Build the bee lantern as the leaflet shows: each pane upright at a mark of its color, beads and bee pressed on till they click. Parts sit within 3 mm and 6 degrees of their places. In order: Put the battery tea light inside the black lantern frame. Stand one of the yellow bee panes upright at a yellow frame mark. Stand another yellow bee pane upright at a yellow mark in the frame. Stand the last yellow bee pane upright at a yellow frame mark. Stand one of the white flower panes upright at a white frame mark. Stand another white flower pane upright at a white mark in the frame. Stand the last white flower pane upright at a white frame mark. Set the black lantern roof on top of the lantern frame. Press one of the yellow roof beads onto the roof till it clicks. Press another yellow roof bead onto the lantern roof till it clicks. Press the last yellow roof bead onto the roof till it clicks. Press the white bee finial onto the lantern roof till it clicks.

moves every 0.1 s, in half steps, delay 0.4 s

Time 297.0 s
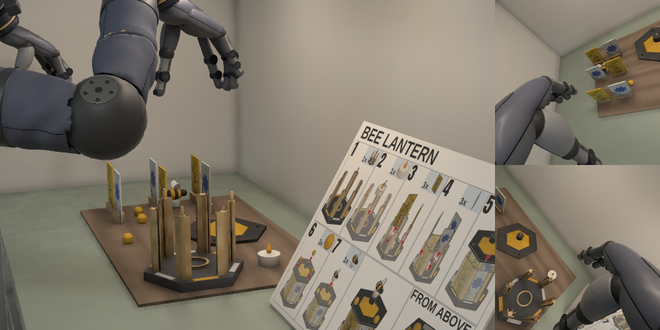C513 R479540561500600500575500566096t515488623i521606624m504606625r487607622l472604602e460539479 L403554636500600500425500434096t515512623i521394624m504394625r487393622l472396602e317533657

hold
B500500496
B500500484
B500500468
R502500494 B500500453
L504498495 B500500442
B500500433
R499500497 L501500496 B500500429
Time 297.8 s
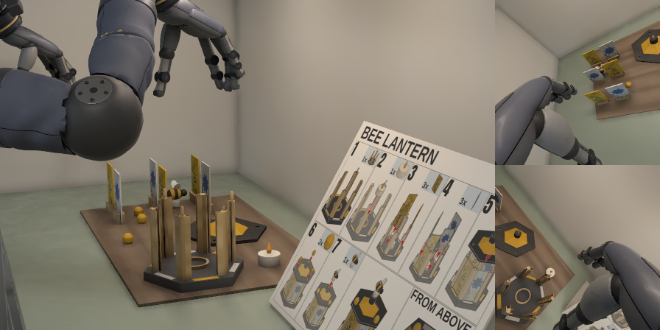C513 R480540555500600500578500563096t515488623i521606624m504606625r487607622l472604602e458539474 L407555633500600500422500437096t515512623i521394624m504394625r487393622l472396602e323533658

B500500429
B500500433
B500500440
B500500450
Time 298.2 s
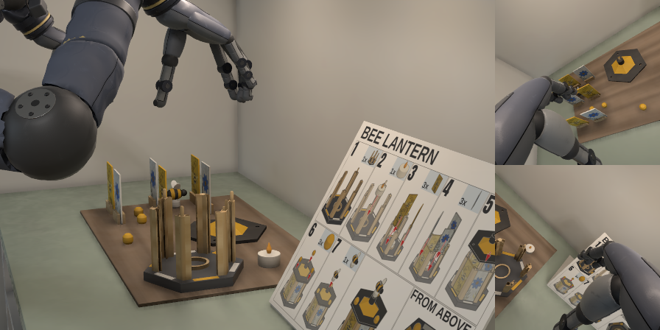C513 R484540524500600500589500546096t515488623i521606624m504606625r487607622l472604602e446539449 L428554615500600500411500454096t515512623i521394624m504394625r487393622l472396602e350533656

L499500504 B500500464
R500498504 B500500479
L498500506
R500500506
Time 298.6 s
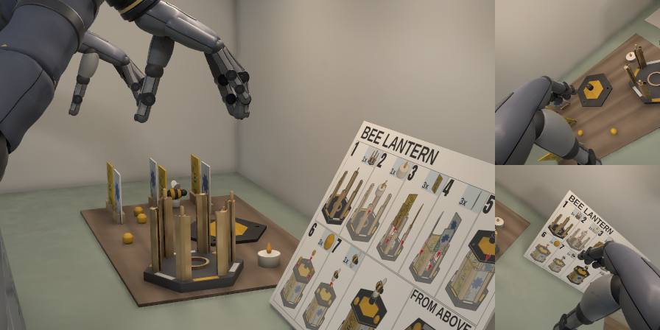C513 R482540495500600500596500530096t515488623i521606624m504606625r487607622l472604602e431539429 L443554595500600500404500470096t515512623i521394624m504394625r487393622l472396602e374533650

hold
hold
hold
hold
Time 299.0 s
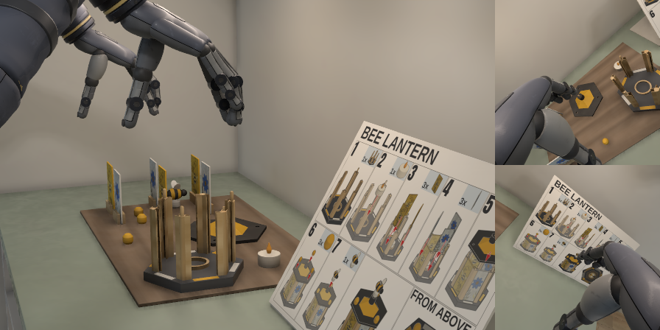C513 R481540490500600500597500526096t515488623i521606624m504606625r487607622l472604602e428539425 L446555592500600500403500474096t515512623i521394624m504394625r487393622l472396602e378533648

hold
Li501500500r500516501l500505502
Li502500500m501500500r500544493l502529507
Li502500500m502500500r502562465l506558491
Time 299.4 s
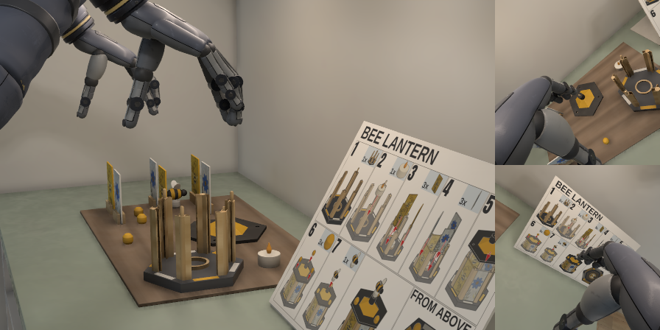C513 R481540490500600500597500526096t515488623i521606624m504606625r487607622l472604602e428539425 L446554592500600500403500474096t515512623i521394624m504394625r487393622l472396602e378533648

Lr503549448l507559464
Lr502521456l505534455
Li501500500r501504480l501508469
Ll499498488
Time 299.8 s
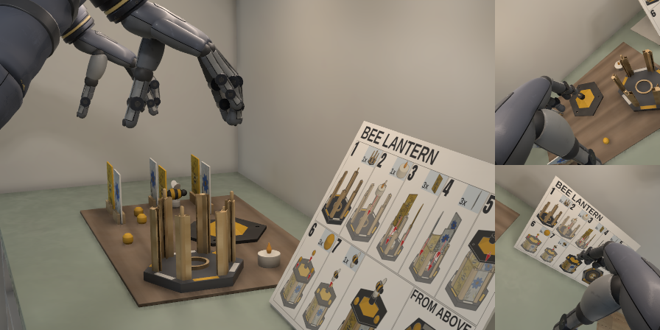C513 R481540490500600500597500526096t515488623i521606624m504606625r487607622l472604602e428539425 L446555592500600500403500474096t515512623i523395624m505394625r488438613l474427608e378533648

Lt500498501i500504501m500502500r500500496l500499494
L503492499500502500500t500489501i500514501m500511500l501500496
L507484498t500489501i500515501m500512500
L521494495500506500500t500487501i500511500m500512500
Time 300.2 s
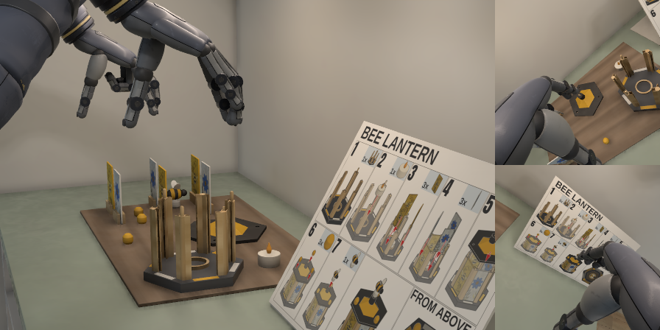C513 R481540490500600500597500526096t515488623i521606624m504606625r487607622l472604602e428539425 L446555592500600500403500474096t515512623i524395624m506394625r490460570l478461564e378533648

L538512491502508501500t500488500i500510500m500512500
L557532486502512501500t500487500i500504500m500512500
L574542482503514499500t500495500i500504500m500505500
L583550479503516499500t500496500i500504500m500505500
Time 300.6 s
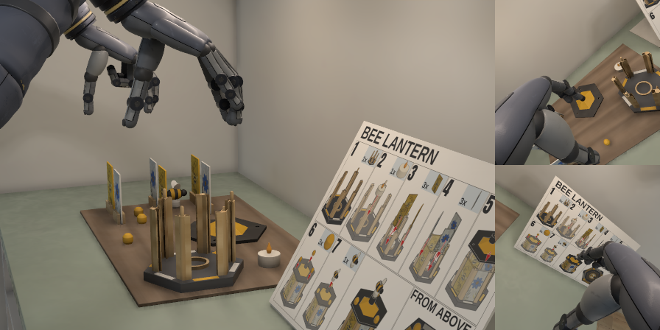C513 R481540490500600500597500526096t515488623i521606624m504606625r487607622l472604602e428539425 L448553591500600500403500476078t515501624i524410626m506406625r490460567l479461560e379532647

L586552478503518499500t500493500r500500499l500500499
L585552480503518499500t499500500i500501500m500502500l500500499
L585552480503518499500t500491499i500505499m500505499e539516455
L586552478503518499500t500501500i500501500m500501500l500500501e538512453
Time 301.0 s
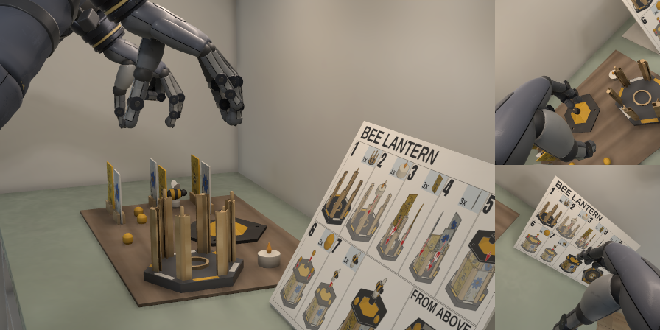C513 R481540490500600500597500526096t515488623i521606624m504606625r487607622l472604602e428539425 L463561588499600502401500486060t515491625i524416626m506416625r490460567l479461560e387536641

L586552478501516496500l500500501
L586554478501516496500
L585554480503518499500i500499500
L583556481503518499500
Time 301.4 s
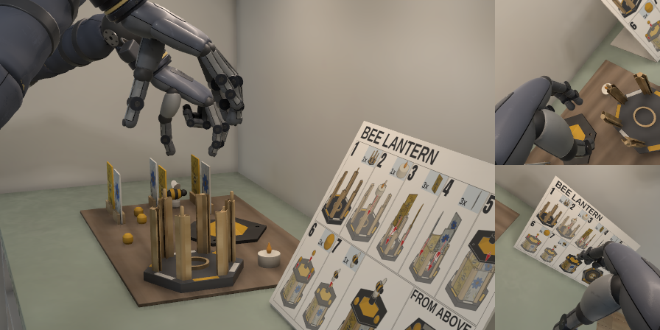C513 R481540490500600500597500526096t515488623i521606624m504606625r487607622l472604602e428539425 L481572583499600504400499500049t515484624i524421625m506420625r490460566l479461559e395540631

L576562480503516497500
L555570485503516497500
L533572492501514498500
L516558498501510498500
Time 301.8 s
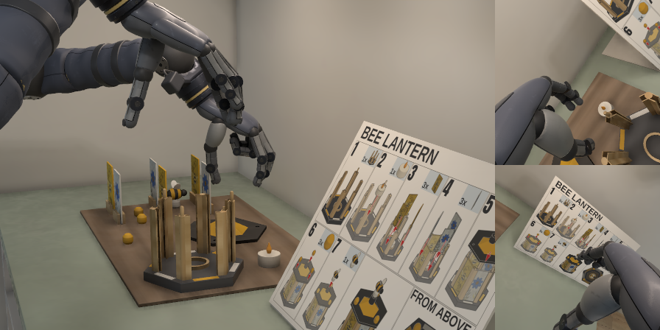C513 R481540490500600500597500526096t515488623i521606624m504606625r487607622l472604602e428539426 L499584579500600505401499513053t515487625i524419626m506419625r490460566l479461560e404543616

L504538500
L500518500
hold
hold
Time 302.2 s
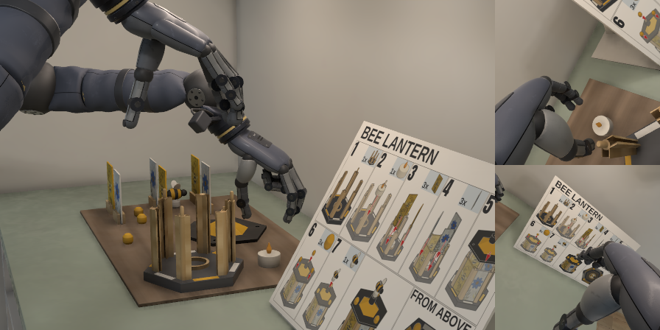C513 R481540490500600500597500526096t515488623i521606624m504606625r487607622l472604602e428539426 L508598577501600507403499522054t515487625i524419626m506419625r490460566l479461560e408548604

hold
L497510501
L496524500
L496542499
L498552499t500496500i500504500m500504500
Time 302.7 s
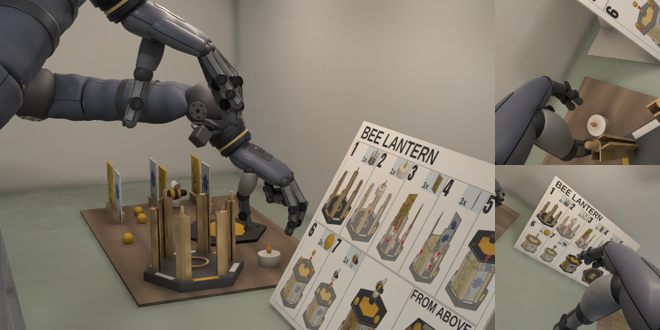C513 R481540490500600500597500526096t515488623i521606624m504606625r487607622l472604602e428539426 L508600577501600507403500523054t515487625i524419626m506419625r490460566l479461560e408549604

L500546500t500488500i500512500m500512500
L500530500i500512500
L499514497t501489498i500505499m500505499l500500499
L500504500t500499500i500503500m501503500l501500500
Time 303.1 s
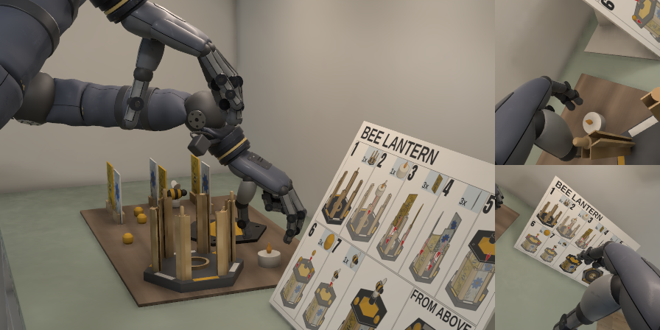C513 R481540490500600500597500526096t515488623i521606624m504606625r487607622l472604602e428539426 L507607577501600507403500523053t515487625i524419626m506419625r490460566l479461560e407553603

Lt501486497i499508498m500507498r500500499l500500499
Lt502471491i498518496m500516495r500500497l500500497
L500498500t504459482i497522493m499520491l501500497
L500488500t504466486i498518494m499516493r500500497
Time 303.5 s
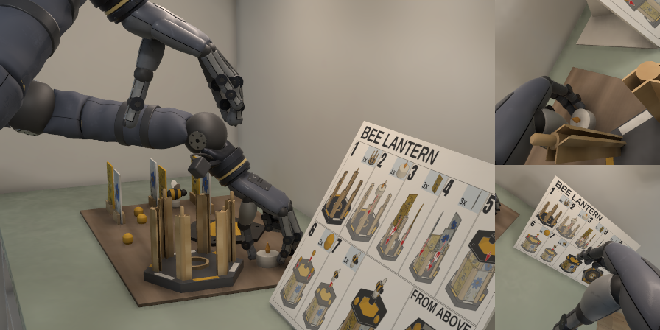C513 R481540490500600500597500526096t515488623i521606624m504606625r487607622l472604602e428539426 L507613576501600507403500523033t515477624i524428625m506429625r490460566l478461559e407555601

L499472502t504471490i498516496m499515495r500500497l501499498e501482513
L499446502500498500500t503477493i499513497m500512496l500500498
L498422499500496500500t502483496i499510498m500509498r500500497l500500498
L498404499500496500500t501488497i499508498m501507498r500499497l500500498
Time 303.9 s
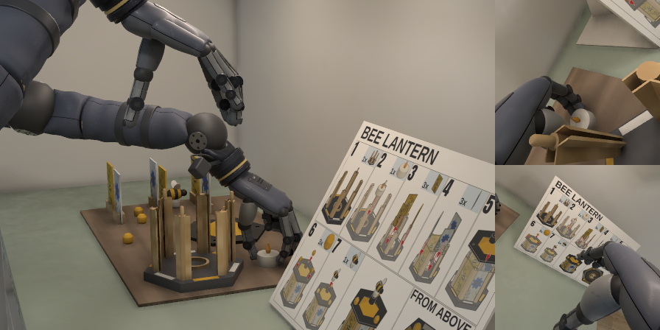C513 R481540490500600500597500526096t515488623i521606624m504606625r487607622l472604602e428539426 L508613577501600507403500523029t515475624i523431625m506431625r490460563l479461557e407555601

L494396498500494500500t501491498i499506498m500505498l500499498
L480398492500494500500t501493499i499505499m500504499r500499498l500499498
L460406487500494500500t501494499i499503499m500503499r500499499e492460542
L436426477499496502500t501492499i499504500r500498499e481468555
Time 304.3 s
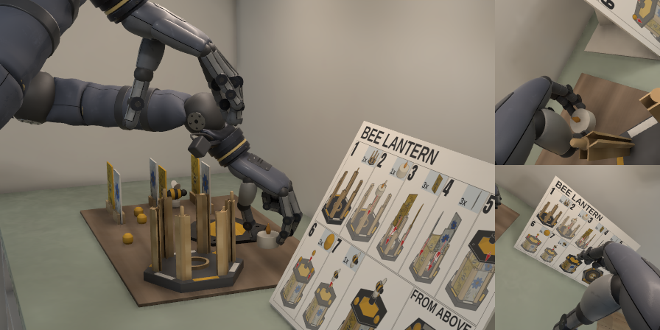C513 R481540490500600500597500526096t515488623i521606624m504606625r487607622l472604602e428539425 L507599577502600507402500521030t515476624i524431625m506431625r490460560l479460554e408547606

L417444470499496502500t501489498i499505499m500504499l500499499
L407462468499494502500t501487497i499506499m500505498r499499499
L410476467499494502500t501489498
L425500473499496502500t501491498i499505499m500504499
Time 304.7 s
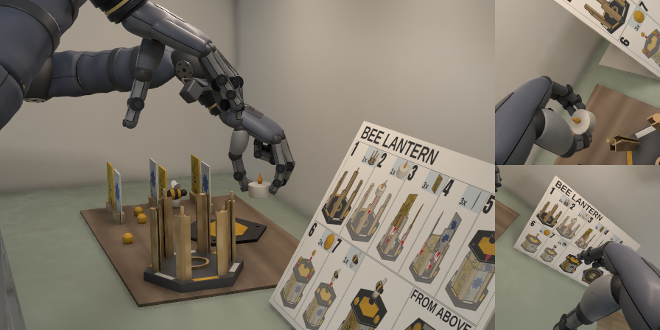C513 R481540490500600500597500526096t515488623i521606624m504606625r487607622l472604602e428539425 L502578574502600507401501517032t515478624i524431625m506431625r490459558l478459552e406539615

L446520479499498502500r500499499
L472532489
L491530496t501490498
L498518499
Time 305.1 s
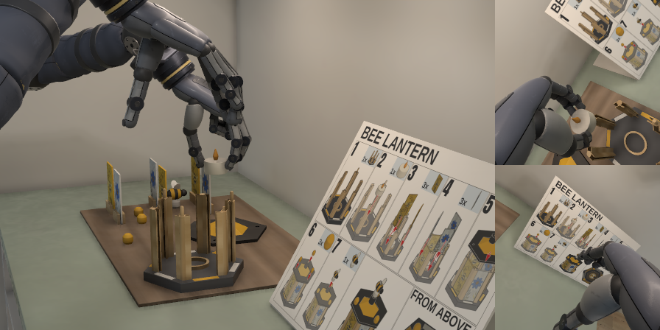C513 R481540490500600500597500526096t515488623i521606624m504606625r487607622l472604602e428539425 L483571568502600507401501513031t515477624i524431626m506431625r490457557l478458552e401539624

L500506500
hold
hold
L503512499500498500500
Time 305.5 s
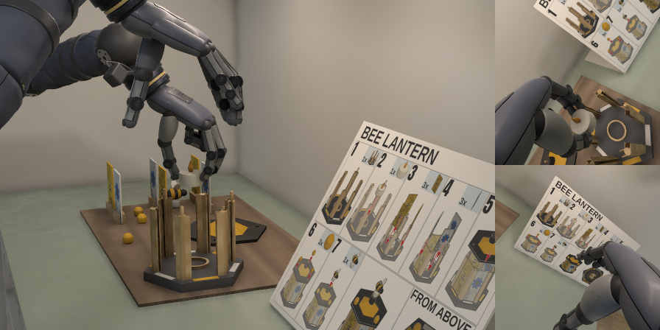C513 R481540490500600500597500526096t515488623i521606624m504606625r487607622l472604602e428539425 L477577566501600507401500512031t515477624i523431626m506431625r490457556l478458551e399542625

L503530499
L503556499e496520500
L500580500
L499594502
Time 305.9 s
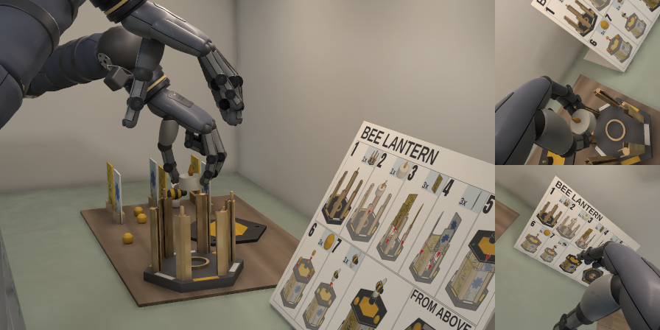C513 R481540490500600500597500526096t515488623i521606624m504606625r487607622l472604602e428539425 L478578566501600507401500512031t515477624i523431626m506431625r490457556l478458551e400543625

L500596500
L500578500
L498556499
L500536500
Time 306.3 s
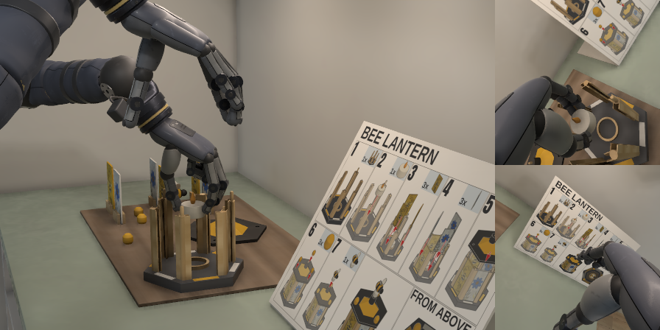C513 R481540490500600500597500526096t515488623i521606624m504606625r487607622l472604602e428539425 L478594565501600507401500511031t515477624i523431626m506431625r490457556l478458551e398550625

L500526500
L500514500
hold
hold
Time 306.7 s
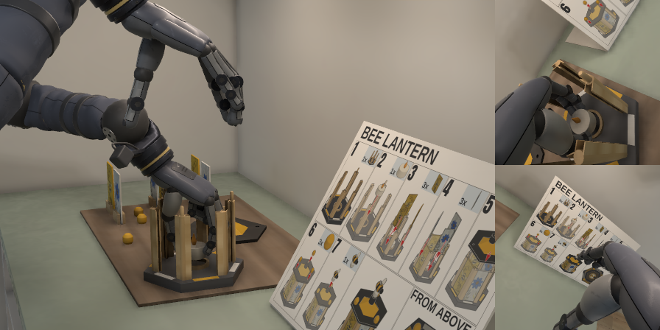C513 R481540490500600500597500526096t515488623i521606624m504606625r487607622l472604602e428539425 L478607565501600507401500511031t515477624i523431626m506431625r490457556l478458551e397557623

Lt501492499i500504499
Lt500497500i500501500m500501500
Lt500501500i500499500m500499500
L500498500t500502500i500498500m500498500
L500488500t500503500i500497500m500496500
L500472500t500504500i500496500m500495500e504480506
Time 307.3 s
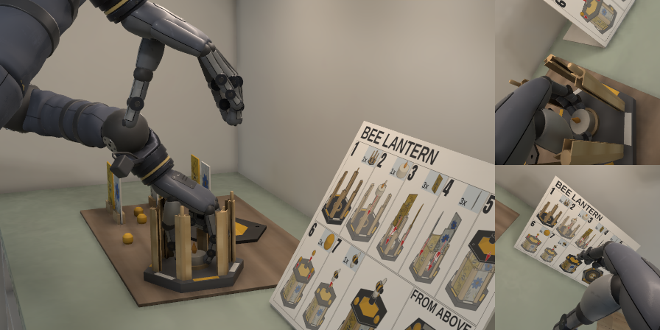C513 R481540490500600500597500526096t515488623i521606624m504606625r487607622l472604602e428539425 L478609565501600507401500511032t515477624i524431625m506431625r490457556l478458551e396558623

L500444500i500495500m500494500r500502503l501502502
L500420500m500496500r500501503l500501503
L500404500r500502506l501502506
L499400502t500494500i500505500m500505500r500502508l501501507
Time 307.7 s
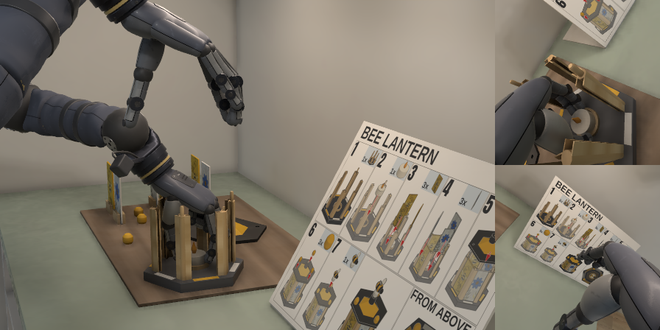C513 R481540490500600500597500526096t515488623i521606624m504606625r487607622l472604602e428539425 L478607565501600507401500511037t515480625i524428626m506428626r490457556l478458551e397556623

L497412507500498500500t500491500i500509500m500509500l501501505e509452506
L494432515500496500500t501487498i499506499m500506498r500500502l500500502
L488462541498492499500t500498500i500503500m500503500r500500501
L484486569497488501500t500497500i500505500m500505500
